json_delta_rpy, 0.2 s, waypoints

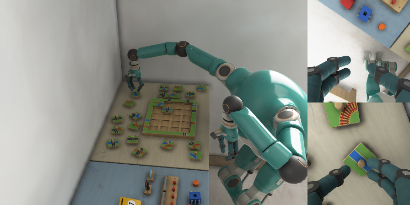R 458 -682 49, 0 1 -100, 55 -83 -1, 27, tips 0 -23 145, 12 21 147, -12 22 147. L 376 227 240, 1 1 -100, 0 -100 -1, 27, tips 0 23 145, 12 -21 146, -12 -21 146. Base. Camera 1010 1091 1199, -29 -77 -56, -93 37 -2

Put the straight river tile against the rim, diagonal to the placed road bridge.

{"right": {"position": {"x": 1.0, "y": -1.2, "z": -1.7}, "rotation": {"roll": -0.4, "pitch": -0.1, "yaw": 0.0}, "thumb": {"thumb_x": 0.0, "thumb_y": 0.2, "thumb_z": 0.0}, "index": {"index_x": 0.0, "index_y": 0.4, "index_z": 0.0}, "middle": {"middle_x": 0.0, "middle_y": 0.1, "middle_z": 0.0}}, "left": {"position": {"x": -0.2, "y": -0.1, "z": -0.1}, "thumb": {"thumb_x": 0.0, "thumb_y": 0.3, "thumb_z": 0.2}, "index": {"index_x": 0.0, "index_y": -0.5, "index_z": -0.1}, "middle": {"middle_x": 0.0, "middle_y": -0.5, "middle_z": -0.1}}, "base": {"forward": 0.0, "left": -0.1, "turn_left": 0.0}}
